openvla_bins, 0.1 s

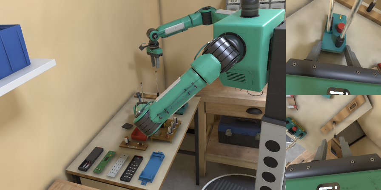R 84 -195 1781, 10 89 45, -60 -31 74, 33. L 1 103 1722, 1 14 99, 99 -12 1, 58. Base. Camera 887, -11 -89 -45

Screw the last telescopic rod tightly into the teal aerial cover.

128 129 128 128 128 128 76 128 128 128 128 128 128 121 128 128 128
